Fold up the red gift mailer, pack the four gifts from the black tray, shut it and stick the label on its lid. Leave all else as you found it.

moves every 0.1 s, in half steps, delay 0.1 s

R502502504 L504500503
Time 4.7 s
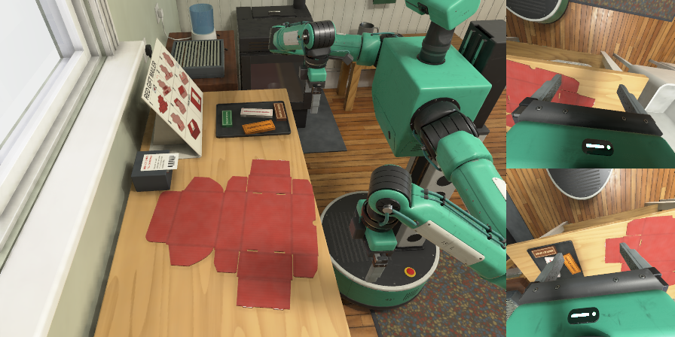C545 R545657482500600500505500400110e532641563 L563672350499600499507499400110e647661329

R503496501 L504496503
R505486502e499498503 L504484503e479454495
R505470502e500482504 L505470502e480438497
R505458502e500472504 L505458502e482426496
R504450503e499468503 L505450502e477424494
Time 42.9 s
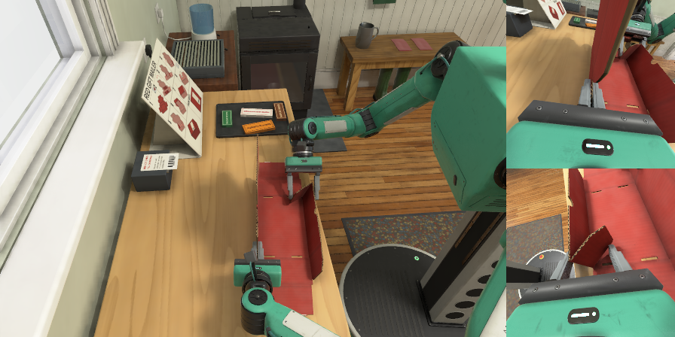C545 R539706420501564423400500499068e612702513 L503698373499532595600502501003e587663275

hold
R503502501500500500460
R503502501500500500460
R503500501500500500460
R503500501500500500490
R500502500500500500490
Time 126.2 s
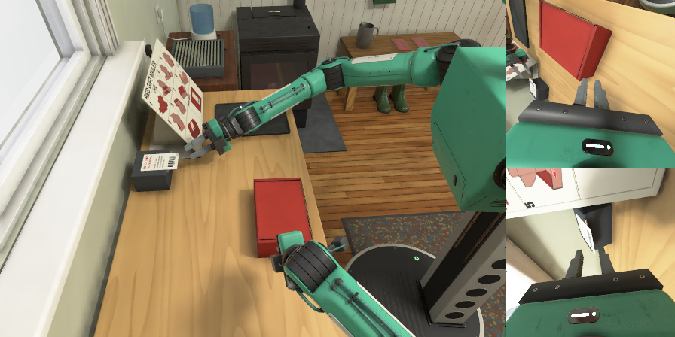C545 R446687453413533464534594503030e575656525 L518681356483579560521562424014e600653262

R505508497
hold
hold
R507504496
hold
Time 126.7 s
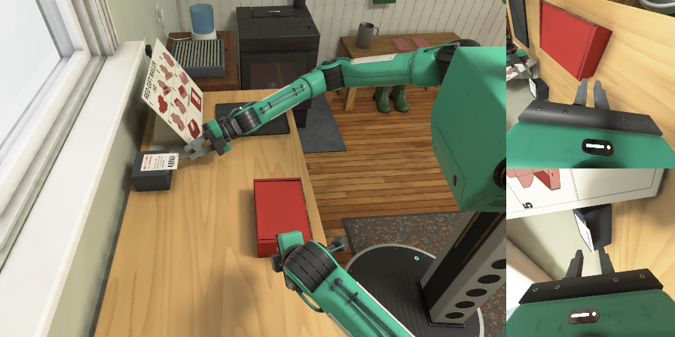C545 R446687453413533464534594503030e575657525 L518681356483579560521562424014e600653262

R503506496
R495508496
R490512494
R487514493500498500500
R487514493
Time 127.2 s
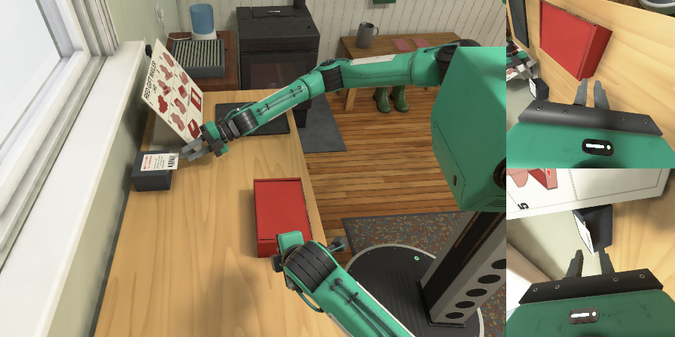C545 R444688452413533464534594503030e573657523 L518681356483579560521562424014e600653262

R486516491
R485518488499500498500
R483518484
R485516485
R497512490
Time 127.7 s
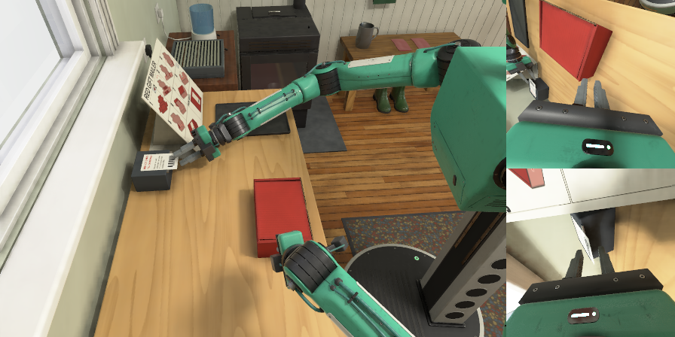C545 R437691449413533464534594503030e569656516 L518681356483579560521562424014e600653262

hold
hold
hold
hold
R511510494499498498470
hold
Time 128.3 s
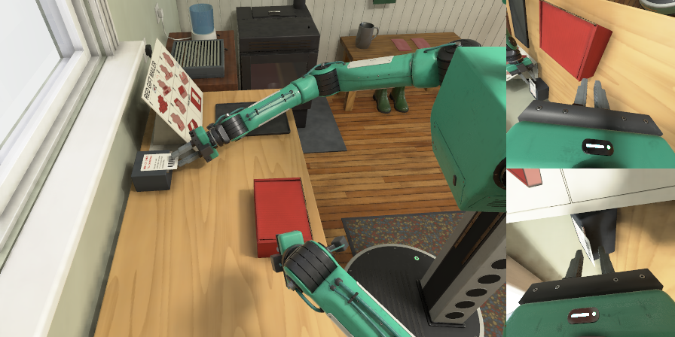C545 R436691449413533464534594503030e568655514 L518681356483579560521562424014e600653262

hold
hold
hold
hold
R512526496501500493500
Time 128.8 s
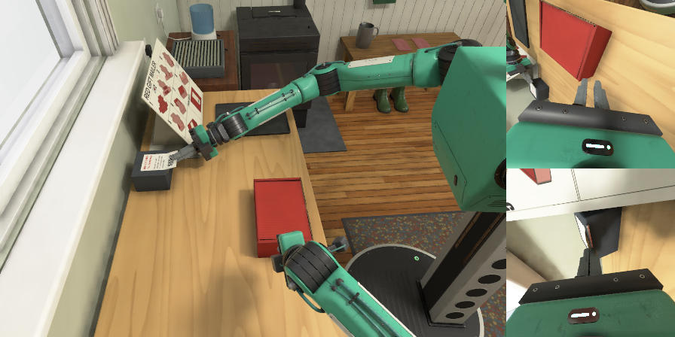C545 R436689449412531463532595503001e568655514 L518681355483579560521562424014e600653262

hold
R512524496
R509512495
R504498495
R497480495
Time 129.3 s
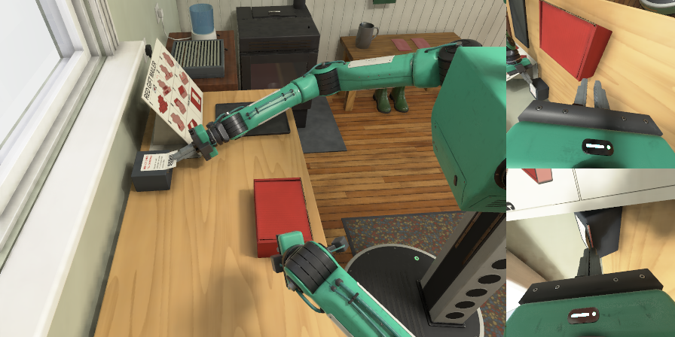C545 R436689449413532463533594503000e567654515 L518681355483579560521562424014e600653262

R489466492
R488464490
R488466490500500496500
R490466489
R493466490
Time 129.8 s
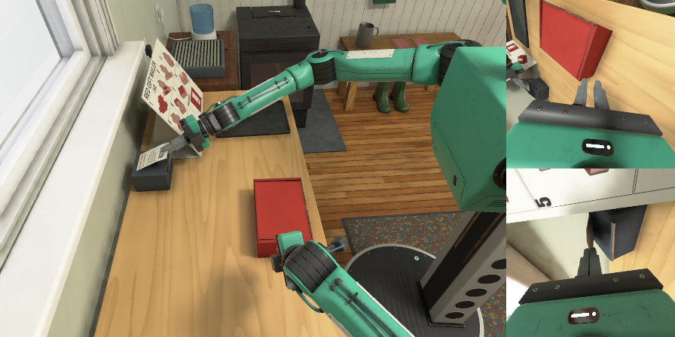C545 R429679448413533463535594503000e562641512 L518681356483579560521562424014e600653262

R506466490
R523464488
R555484480e493478490 L498500514489502501500
R585504469e510526515 L492502531475504504500
R599514469499500498500e515550519 L487502540467506506500
